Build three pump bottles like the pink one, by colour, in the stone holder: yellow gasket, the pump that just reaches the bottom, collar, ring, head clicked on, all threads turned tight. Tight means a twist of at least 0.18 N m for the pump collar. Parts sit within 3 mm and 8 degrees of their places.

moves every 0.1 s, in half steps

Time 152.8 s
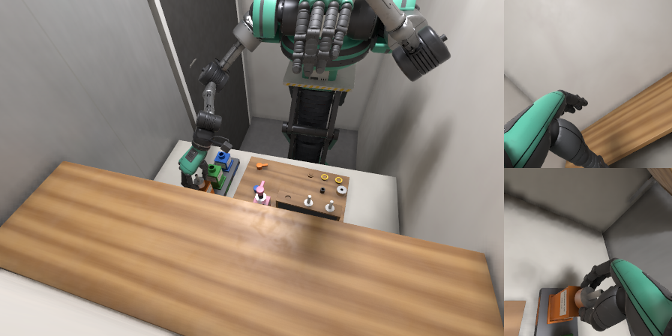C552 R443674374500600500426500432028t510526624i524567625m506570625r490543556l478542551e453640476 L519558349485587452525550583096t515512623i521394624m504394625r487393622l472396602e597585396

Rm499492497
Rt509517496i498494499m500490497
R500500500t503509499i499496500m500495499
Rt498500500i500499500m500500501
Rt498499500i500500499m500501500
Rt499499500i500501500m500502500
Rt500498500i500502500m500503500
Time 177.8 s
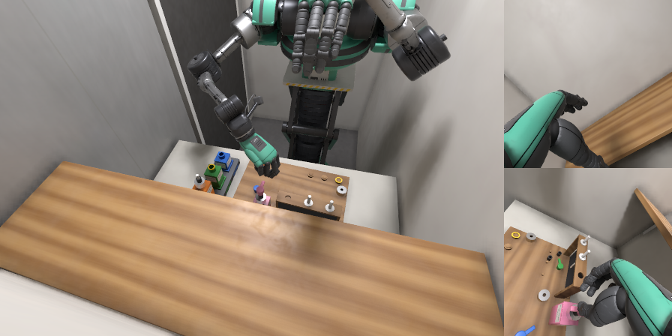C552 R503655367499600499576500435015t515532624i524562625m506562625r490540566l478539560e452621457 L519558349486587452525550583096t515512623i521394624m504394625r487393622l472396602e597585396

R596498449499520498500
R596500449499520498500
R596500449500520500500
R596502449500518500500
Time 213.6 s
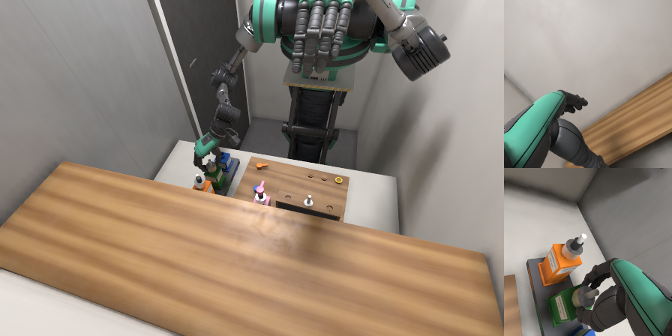C552 R450680396499600500409499459031t514523624i524570625m506568625r490543556l478541551e461652488 L519558349485587452525550583096t515512623i521394624m504394625r487393622l472396602e597586396

R500498500500422500500t500499500i500502500m500502500r500499500
R498498501500394500500t500498500i500502501m500503500
R500496503499386498500t500496500i500504500m500504500
R500496500499388498500
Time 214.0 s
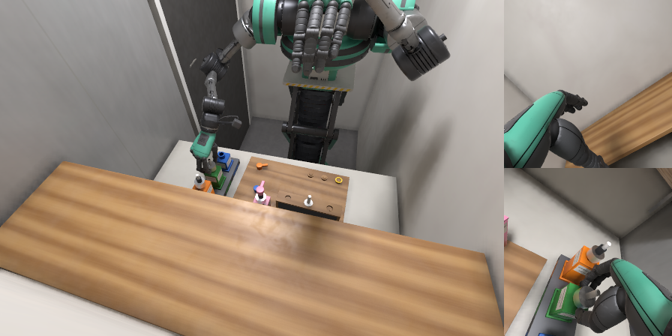C552 R449680396499600501450501413035t515521624i524572626m506571625r490542556l478541552e451644501 L519558349485587452525550583096t515512623i521394624m504394625r487393622l472396602e597586396

R500496500499390498500t500498500i500503500m500503500r500499502l501500502
R500496497498392497500m500502500r500499506l501500503
R499496498498394497500i500501500m500502500l501499503
R497498500499394498500l501497503
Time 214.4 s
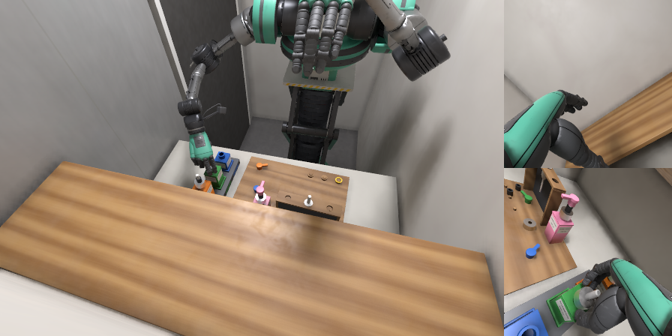C552 R449680396499600501533502406041t515519624i524575626m506575625r490541561l479540555e444634502 L519558349485587452525550583096t515512623i521394624m504394625r487393622l472396602e597586396

R497498500499390498500r500500502l501498503
R500496497498386497500r500500502
R500496497498384497500l500500502
R500498497499384498500t500505500i500495500m500495500r500499503l500501503
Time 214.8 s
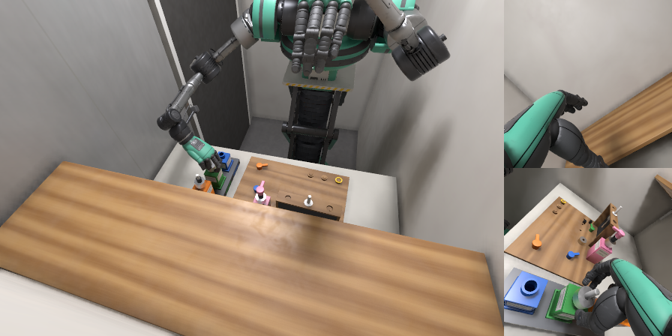C552 R449679396500600500591500458041t515519624i524575626m506575625r490541564l479538558e446634485 L519558349486587452525550583096t515512623i521394624m504394625r487393622l472396602e597585396

R502500499500386500500
R502498499500408500500i500494500m500495500
R500496500501452502500t501500500i500499500m500499500
R500500503501508502500t501505499i499497499m500498499r500501499l500500499
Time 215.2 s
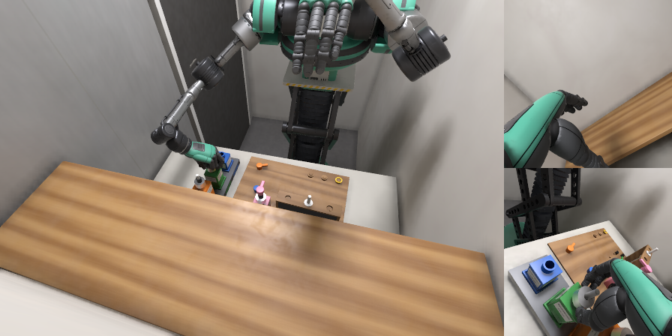C552 R449679395500600500600500508032t515523624i524570626m506570625r490540566l479539560e450630468 L519558349485587452525550583096t515512623i521394624m504394625r487393622l472396602e597585396

R500502503501562502500t501511498i499495499m500496499r500500497l500500497
R500504503501598502500t501514497i499493498m500494498
R500504503500614500500r500500497l501500497e473514615
R500504503500616500500t502513497i499492498m500494498r500500497l501501497
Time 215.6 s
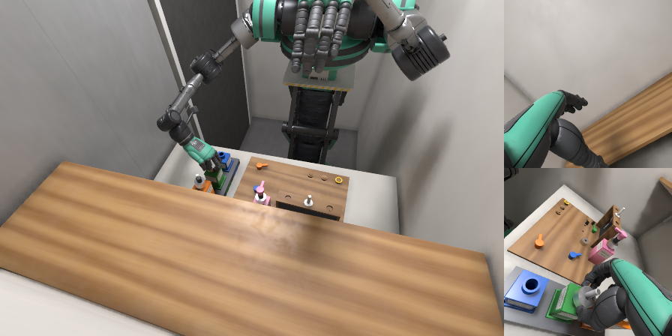C552 R449680396499600501583501444029t515525624i524569625m506569624r491540562l479539556e446634484 L519558349485587452525550583096t515512623i521394624m504394625r487393622l472396602e597585396

R500502500498616501500
R502504499498614501500r500500497l500500498e488492587
R502502499498610501500r499500497l500500498e512522565
R500502500500610500500e533550540
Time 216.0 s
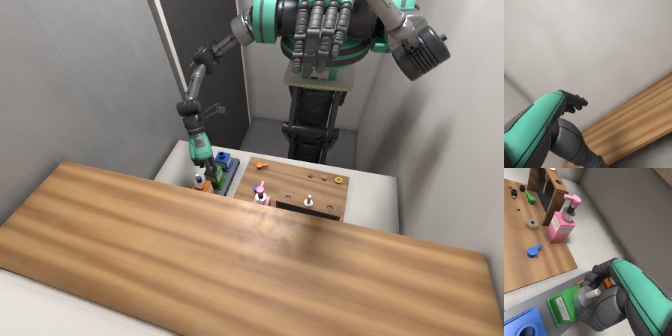C552 R449680396499600501528501404028t515525624i524569625m506568624r491540559l479540554e444634501 L519558349485587452525550583096t515512623i521394624m504394625r487393622l472396602e597586396

R500504500500614500500i499493499r500501498l500501498
R500504500498616501500
R500502500500616503500
R499502498500616503500r499501499l500501499
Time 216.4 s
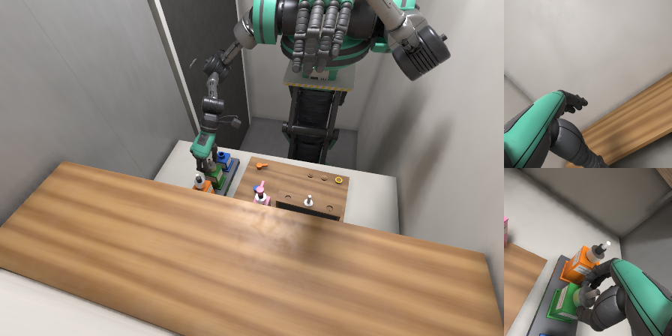C552 R449680396500600500442500419028t515525624i524569625m506568624r491541557l479541552e453646501 L519558349485587452525550583096t515512623i521394624m504394625r487393622l472396602e597585396

R499504498501616502500
R499502498501598502500t501508498i499496499m500497499r500501499
R500500500501554502500t500501500i500499500m500499500r501500500l500499500
R500500500501500502500t500499500i500501500m500501500r501499501
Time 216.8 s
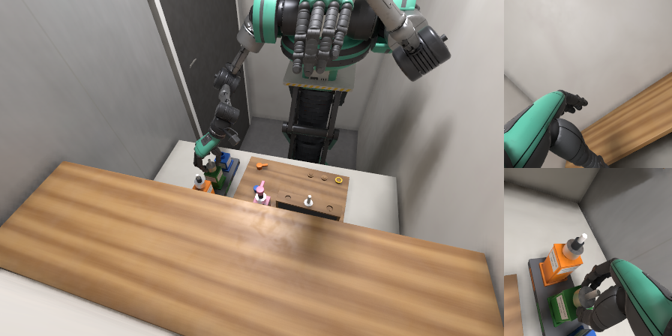C552 R450680396500600500409500460030t514524624i524569625m506569625r491541557l478541551e463654489 L519558349485587452525550583096t515512623i521394624m504394625r487393622l472396602e597585396

R498498501501444502500i500502500m500502500
R498498501500404500500t501499500i500503500m500503500
R500496500500388500500t500498500i500503500m500503500
R501496502500386500500t500497500i500503500m500503500
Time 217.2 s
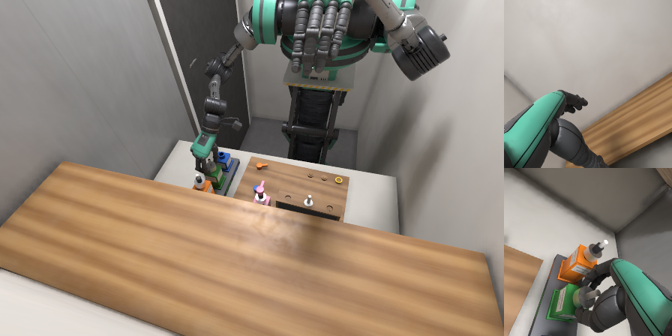C552 R449680396499600501452501412035t515522624i524572625m506572625r491540557l478541552e455648499 L519558349485587452525550583096t515512623i521394624m504394625r487393622l472396602e597585396

R500498500499386498500m500502500
R499498498498386497500t500498500i500502500r499500503l501499502
R499496498498388497500m500501500r499499504l501499505
R499496498499390498500t500499500
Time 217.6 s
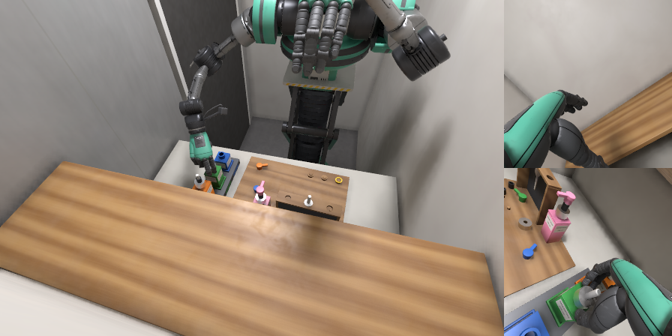C552 R449680396499600502529502404039t515520624i524574625m506574625r490540561l479539555e446637502 L519558349485587452525550583096t515512623i521394624m504394625r487393622l472396602e597585396

R499496498499388498500r500501504
R500498497498386497500m500501501r500501504l500500502
R500498497498386497500
R502498499499384498500t500504500i500496500m500497500r500500503l500500503
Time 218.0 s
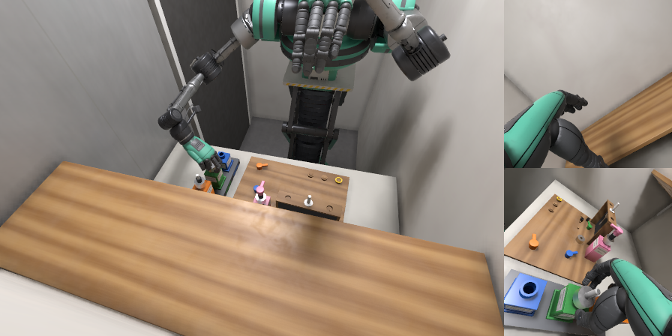C552 R449680396500600500589500454040t515519624i524575625m506575625r490540565l479539558e447636486 L519558349485587452525550583096t515512623i521394624m504394625r487393622l472396602e597585396

R502498499500384500500i500495500m500495500
R502498499500400500500t500504500i500495500m500495500
R500498500500442500500t500501500i500499500m500499500
R498500501501496502500t501504499i499498499m500499499r500500499l500500499
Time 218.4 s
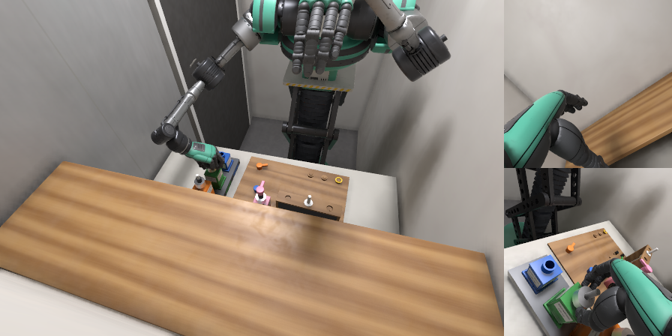C552 R449680395501600500600499508032t515523624i524570625m506570625r490540566l479539560e451631468 L519558349485587452525550583096t515512623i521394624m504394625r487393622l472396602e597585396

R500502503501554502500t501510498i499495499m500496498r500500497l500500497
R500502503501594502500t501512497i499494498m500495498l501500497
R498504504501612502500t501511498r500500497
R500504503500616500500t502511498i499494499m500495499r500500497l501501498
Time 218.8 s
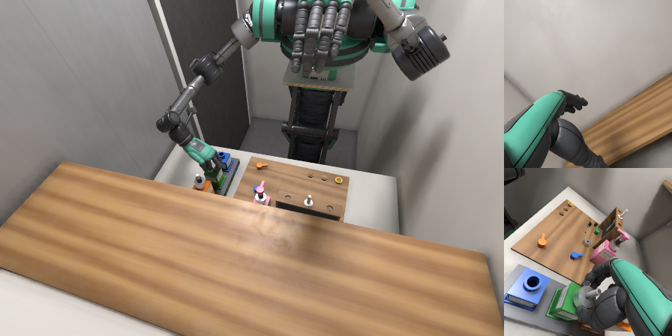C552 R449680396499600501585501447029t514525623i524569625m506569624r490540563l479539557e447635482 L519558349485587452525550583096t515512623i521394624m504394625r487393622l472396602e597585396

R500502500498616501500l500500498
R500502500498614501500r500500497l500500498
R502504499498612501500r500500497l500500498e502506572
R502504499498610501500e522532545
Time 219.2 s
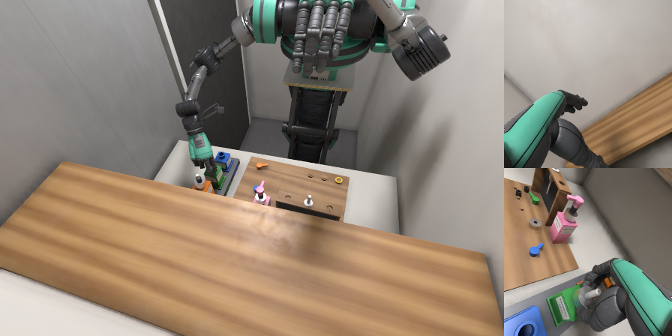C552 R449680396499600501521501402029t515525624i524569625m506569624r490540559l479540554e445636501 L519558349485587452525550583096t515512623i521394624m504394625r487393622l472396602e597585396

R500504500500612500500r500501497l500501498
R500502500500614500500e547556496
R499502498498616501500
R499502498500618503500r499501499l500501499
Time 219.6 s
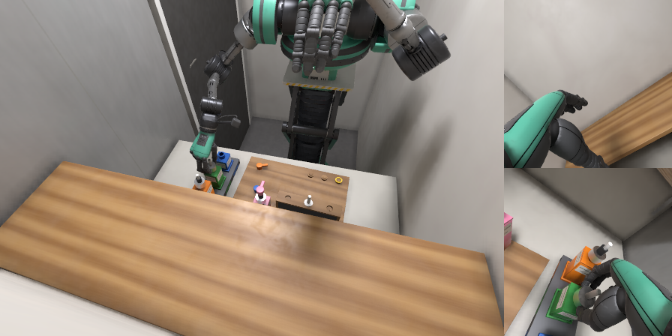C552 R449680396500600500454501411029t515525624i523569625m506569624r490541557l479541552e454647501 L519558349485587452525550583096t515512623i521394624m504394625r487393622l472396602e597585396

R499504498501616502500
R499502498501606502500
R500502500501566502500r500501499l500500499
R500502500501526502500
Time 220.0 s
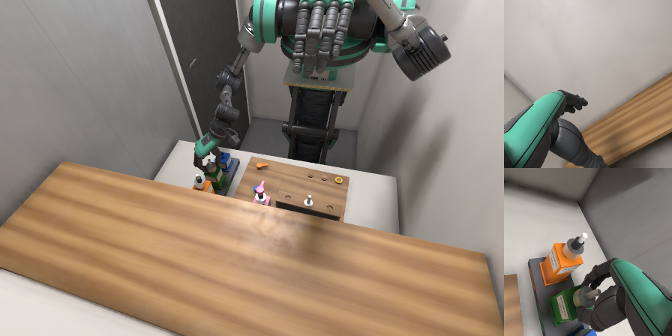C552 R450680396500600500408500461029t515525624i523569625m506569624r490542556l478542551e465655488 L519558349485587452525550583096t515512623i521394624m504394625r487393622l472396602e597585396

R498502501501506502500
hold
hold
hold
R500500500501498502500t501506499i500497500m500498500
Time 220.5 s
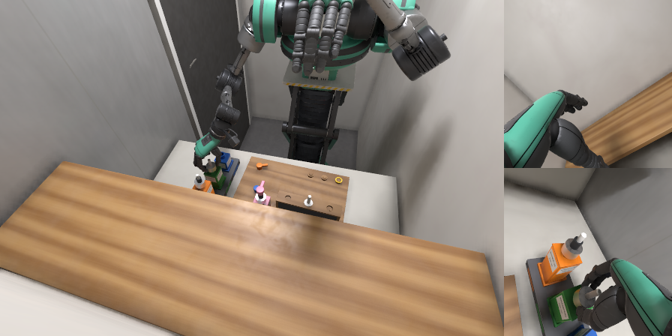C552 R449680396500600500407500462029t515525624i523569625m506569624r490542556l478542551e466655488 L519558349485587452525550583096t515512623i521394624m504394625r487393622l472396602e597585396

R500500500500488500500t500501500i500499500m500499500
R500498500500452500500t500499500i500501500m500501500
R498498501500412500500t500498500i500502500m500502500
R498498501500390500500t500498500i500502500m500503500e436450575
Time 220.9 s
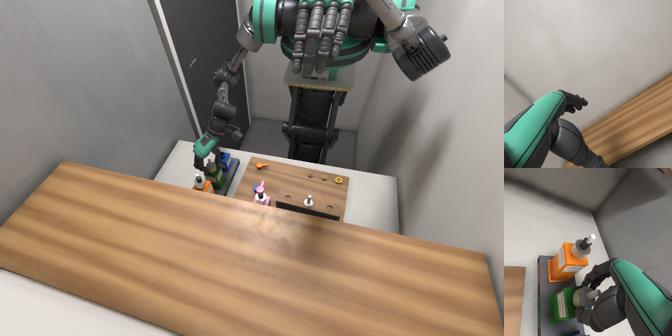C552 R449680396499600501424500435032t515523624i524570625m506570625r490542556l478542551e461652495 L519558349485587452525550583096t515512623i521394624m504394625r487393622l472396602e597585396

R500498500499386498500t500498500i500503500m500503500
R500496500499384498500t500498500i500503500
R500496500499384498500t500498500m500502500r500499502l500499501
R499496498498386497500t500498500i500502500r500499504l500499504
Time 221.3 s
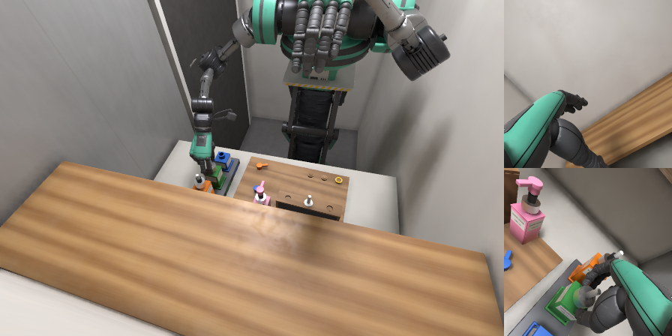C552 R449680396499600502495502400038t515521624i524573625m506573625r490542556l478541551e448640503 L519558349485587452525550583096t515512623i521394624m504394625r487393622l472396602e597585396

R499496498498386497500m500501500l500499503e482478464
R499496498498386497500m500501500r500499506l501499505
R500498497499386498500t500499500r500499505
R500498497499386498500r500499505l500500503
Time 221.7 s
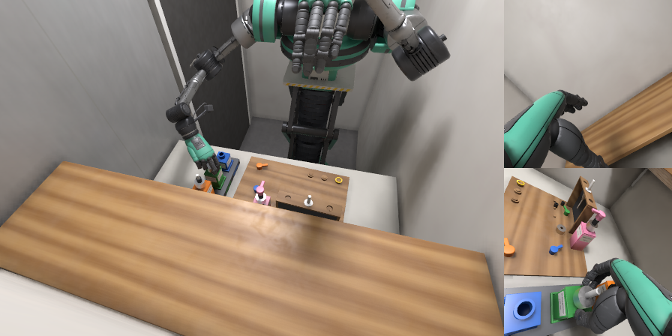C552 R449680396499600501561501421040t515519624i524574625m506574625r490541562l478540556e446637492 L519558349485587452525550583096t515512623i521394624m504394625r487393622l472396602e597586396

R503498498499384498500t500503500i500497500m500498500r500500503l501499503
R502498499499384498500t500505500i500495500m500496500
R502498499500394500500i500495500m500496500
R502496499500434500500t500504500i500496500m500496500l500500501
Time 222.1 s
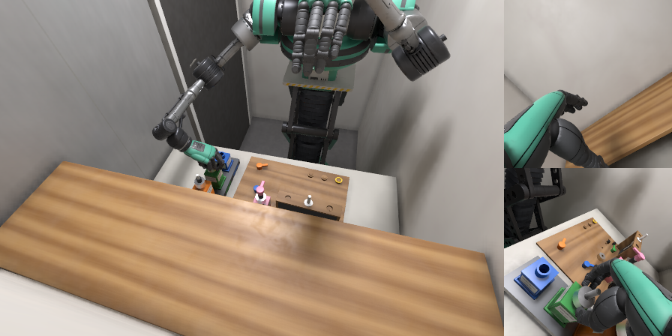C552 R449680396500600500599500489034t515522624i524571625m506572625r490540566l479539559e450633471 L519558349486587452525550583096t515512623i521394624m504394625r487393622l472396602e597585396

R500498500503482500500i500498500m500499500
R500502503503542500500t501507499i499497499m500498499r500500498l500501498
R498502501501588502500t501513497i499494498m500495498r500500497
R498504504501610502500
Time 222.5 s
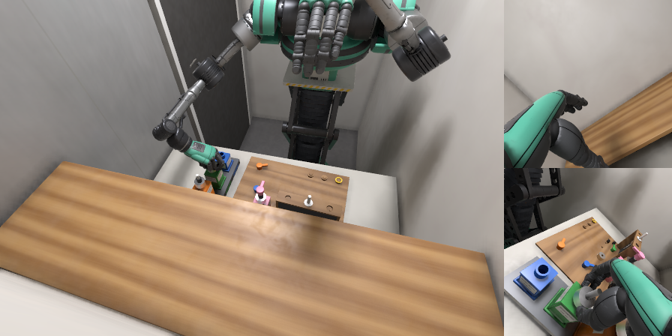C552 R449680395499600501598501479030t515525624i524569625m506570624r490540564l479540558e449635475 L519558349485587452525550583096t515512623i521394624m504394625r487393622l472396602e597585396

R500504503498616501500t502513497i499493499m500494499r500500497l501501498
R501502502498616501500r500500497l501501498
R500502500498616501500l501500498
R500502500500614500500r500500497l500500498
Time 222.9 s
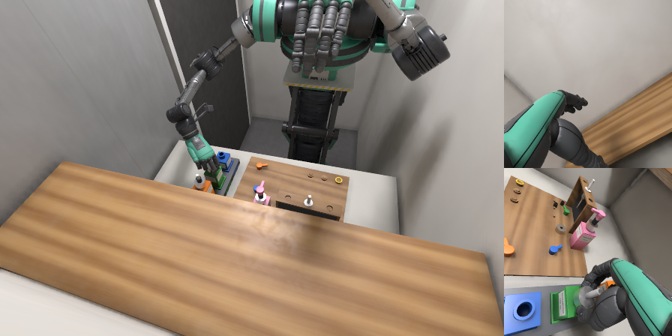C552 R449681396499600501552501414029t515525624i524569625m506569625r490541561l479540555e446637497 L519558349485587452525550583096t515512623i521394624m504394625r487393622l472396602e597585396

R500502500500610500500
R500502500498610501500r500501497l500500498e518524529
R500504500498612501500
R500502500498616501500r500501498l500501498
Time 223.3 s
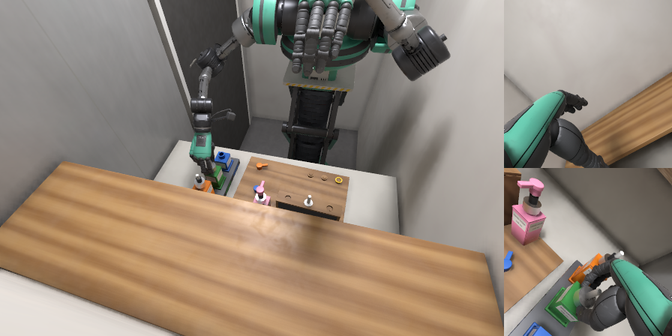C552 R449681396500600500476500403029t515525624i524568625m506569625r490541558l479540553e449641504 L519558349485587452525550583096t515512623i521394624m504394625r487393622l472396602e597586396

R499502498501616502500
R499502498501616502500
R499502498501610502500t501510498i499495499m500496499r500501499l500500499
R502500499502572503500t500504499i500498499m500498499
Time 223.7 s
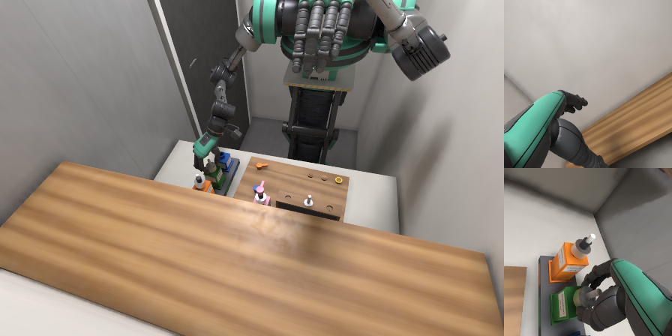C552 R449681396500600499414500450029t515525624i524568625m506569625r490542557l478541552e461653492 L519558349485587452525550583096t515512623i521394624m504394625r487393622l472396602e597585396

R502500499504524502500t500499500i500501500m500501500r500500501l500500501
R498498501503464500500m500501500r500499501l500500501
R498498501500416500500t501499500i500502500m500502500
R500498503500390500500t500498500i500503500m500503500
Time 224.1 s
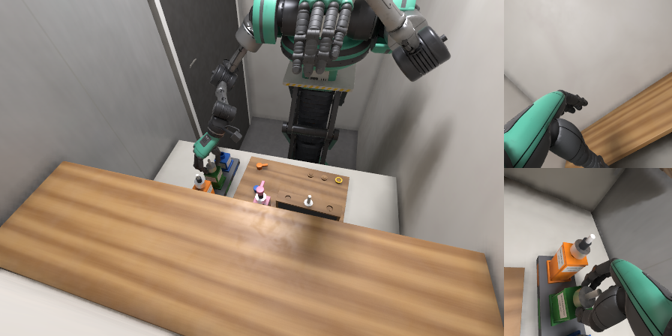C552 R449681395499600501422500437032t515523624i524570625m506571625r490541558l478541552e459651494 L519558349485587452525550583096t515512623i521394624m504394625r487393622l472396602e597586396

R501498502500384500500t500496500i500504500m500504500
R501496502499384498500
R500496500499384498500i500503500r500500502l500500501
R499496498498388497500r500498503l501498503
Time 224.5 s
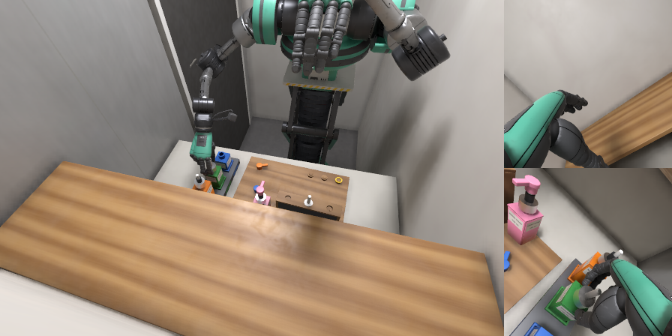C552 R450681396499600502493502400040t515519624i524574625m506574625r491541558l478541553e447639504 L519558349485587452525550583096t515512623i521394624m504394625r487393622l472396602e597586396

R499496498498390497500r500499506l500499503
R499498498498388497500l501498503
R499498498499386498500l501499503
R502498499499384498500r500500502l501499503
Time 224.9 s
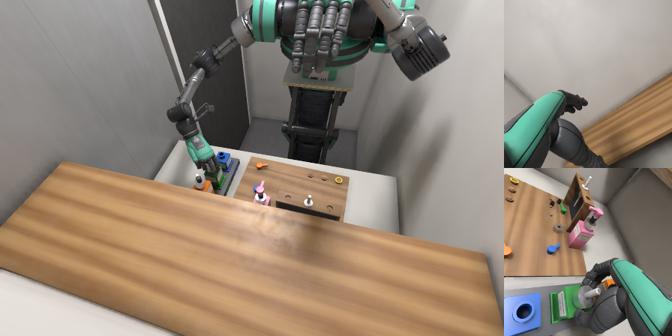C552 R449681396499600501565502424041t515519624i524575625m506575625r491540564l479539557e445636493 L519558349485587452525550583096t515512623i521394624m504394625r487393622l472396602e597586396

R503498498499384498500t500501500i500498500m500499500r500500502l500500503
R503498498499386498500t500505500i500495500m500496500
R502498499500390500500
R500496500502424499500i500495500m500496500
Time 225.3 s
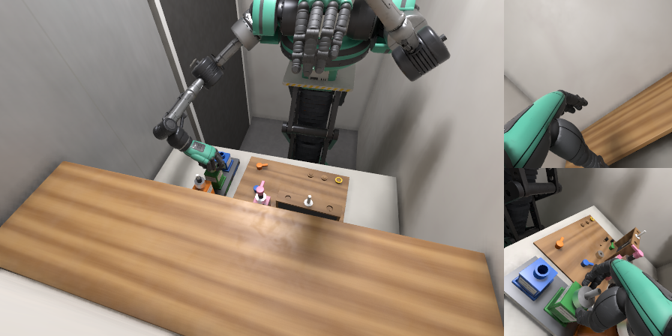C552 R449681396499600500600501495034t515523624i524571625m506572625r491540566l479539559e450633472 L519558349486587452525550583096t515512623i521394624m504394625r487393622l472396602e597585396

R500496500502472499500t500501500i500499500m500499500
R501502502501532502500t500506499i499497499m500498499r499500499l500500499
R500504503501580502500t501512498i499495499m500495499r500500497l501500497
R498504504501608502500t501513497i499494499
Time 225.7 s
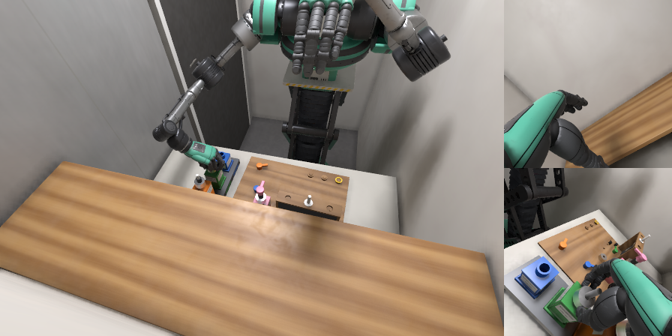C552 R449681396499600501598501483030t514525624i524569625m506570624r490540565l479539558e449634475 L519558349485587452525550583096t515512623i521394624m504394625r487393622l472396602e597586396

R500502503500614500500t502513497i499493499m500494499r500500497l501501497
R500502500498616501500t502513497i499492498m500493498r500500497l501501497
R500502500498616501500
R500502500498614501500r500500497l500500498e495496582
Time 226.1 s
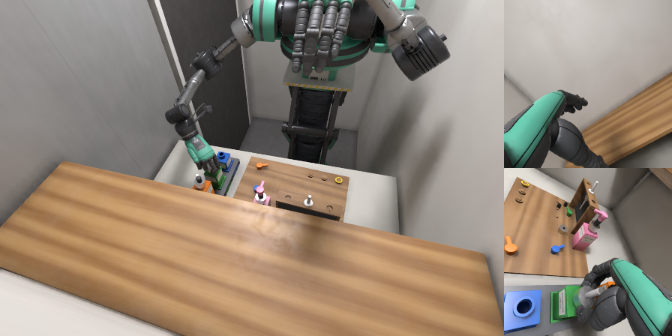C552 R449681396499600501555502417028t514525624i524569625m507569625r490540561l479540555e445636496 L519558349485587452525550583096t515512623i521394624m504394625r487393622l472396602e597586396

R503502500499610498500e513518557
R502502499498610501500t503513497i499493499r500501497l500500498
R499502498498614501500e539552507
R499502498500616503500t508513497m499494498l500501498
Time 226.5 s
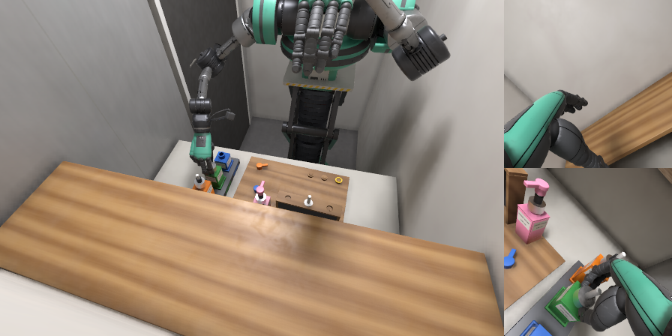C552 R449681396500600501481501402027t510526624i524569625m507568624r491541558l479540553e449641504 L519558349485587452525550583096t515512623i521394624m504394625r487393622l472396602e597586396

R502502499500616500500t509511498i498494499m499496499r499501499
R502502499501616502500t509507499m500500501r499501499
R503502498501616502500t509504500i499496499m500502501l500501499
R505502494500584503500t508502500i500498499m500503501r500502499l500501500
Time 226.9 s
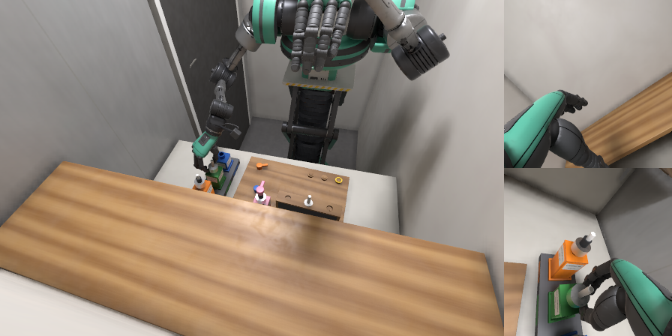C552 R448681397500600500421500439022t511528623i523566625m506565624r490541557l479541551e461653493 L519558350485587452525550583096t515512623i521394624m504394625r487393622l472396602e597585396

R507500493500540503500t506500501i500500499r500501501l500500501
Rt505499501m500502501r500500502l500499502
Rm500502500r500499503l501499503
Rt505500500i500500501r500499503l501499503
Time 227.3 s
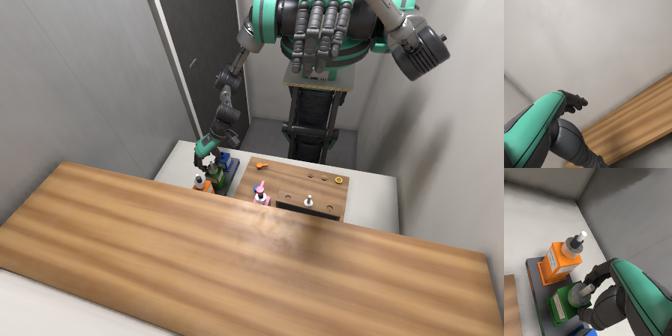C552 R449681396499600500407499462027t512526624i523568625m506567625r490542558l478541553e465655488 L519558349485587452525550583096t515512623i521394624m504394625r487393622l472396602e597586396

Rt503500500m500501500r500499503
R500502497t503503499i500499500l500500502
Rt502505499i500497499m500499500l501500500
R500504500r500501499l500500499
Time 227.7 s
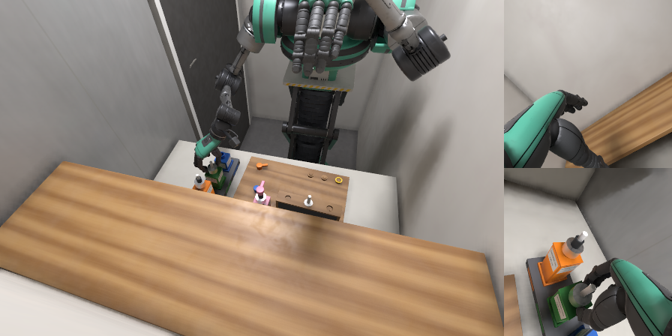C552 R449681396499600500407499462029t515525624i523568625m506569625r490541561l479540555e465655488 L519558349485587452525550583096t515512623i521394624m504394625r487393622l472396602e597586396

Rt502506499m500498499
Rt501502500i500499500m500499500r500500499l499500500
Rt500499500i500501500m500502500r500499501l500500501
Rt500498500i500501500m500503501
Rt500497500i500502500m500504500
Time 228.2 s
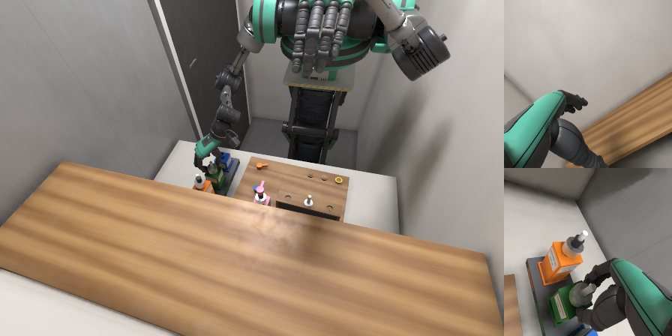C552 R449682396499600500407499462030t514524624i523569625m506569625r490541561l478540555e465655488 L519558349485587452525550583096t515512623i521394624m504394625r487393622l472396602e597586396

Rt500497500i500503500m500504500
Rt500495500i500506500m500506500
Rt501495500i500506500m500506500r500500502l500500502
Rt501496500l501499503
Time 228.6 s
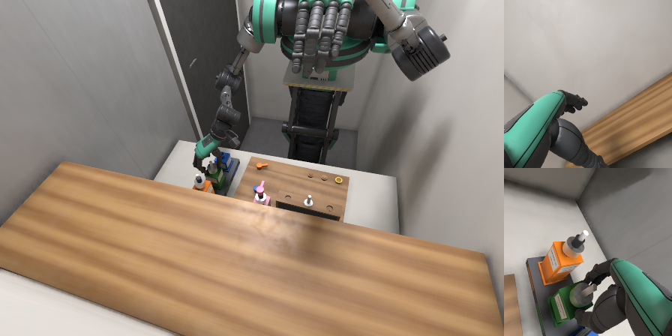C552 R449682396499600500407499462039t514520624i523574625m506574625r490541561l478540555e465655488 L519558349485587452525550583096t515512623i521394624m504394625r487393622l472396602e597586396

Rm500502500r500499503
Rr500500502l500500502
R500494500r500500502
R500490500t500502500i500498500m500499500r500500502l500500501
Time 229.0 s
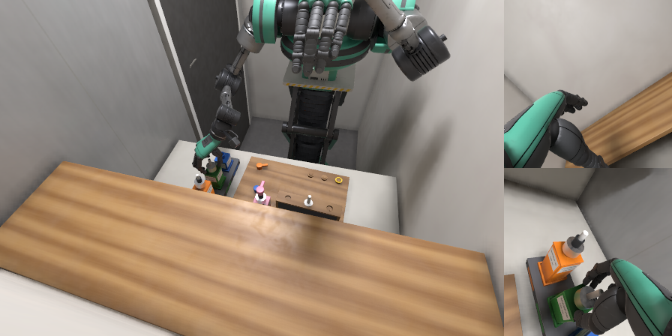C552 R449681396499600500407499462045t515517624i523577625m506577625r490540565l478539559e465655488 L519558349485587452525550583096t515512623i521394624m504394625r487393622l472396602e597586396

Rt500505500i500495500m500496500
hold
Rt500504500i500495500m500496500
Rt500503500i500496500m500496500
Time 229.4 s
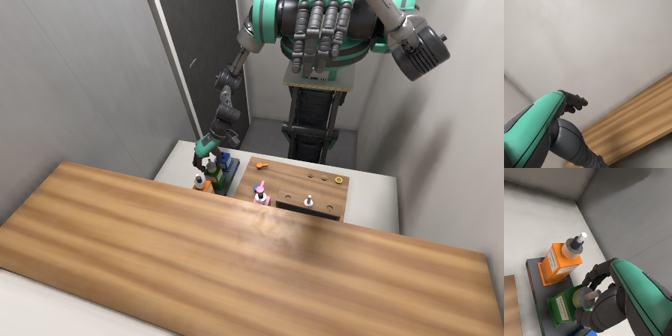C552 R449681396499600500407499462036t515522624i523572625m506573625r490540566l479539559e465655488 L519558349485587452525550583096t515512623i521394624m504394625r487393622l472396602e597586396

Rt500503500m500496500
Rt500501500i500499500m500500501
Rt500505499i500498500m500499500r500500499l500500499
Rt500507498i500497499r500500497l501500497
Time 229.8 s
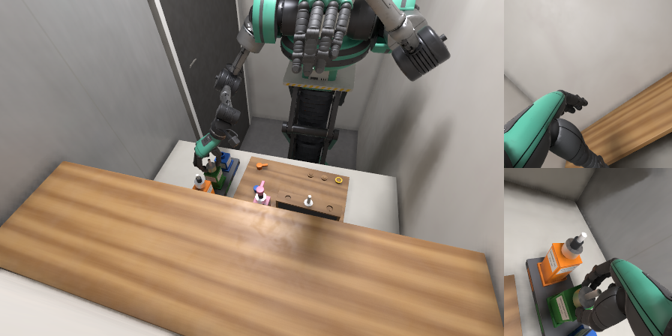C552 R449681396499600500407499462031t515524624i524569625m506571625r490540566l478539559e465655488 L519558349485587452525550583096t515512623i521394624m504394625r487393622l472396602e597586396

Rt500505499i500498499
Rt500506499i500495499m500497499r500500497
Rt501507499m500496499r500500497l500500498
Rt501508499i499494499m500495499r500500497l500500498
Rt501507499i499496499m500497499
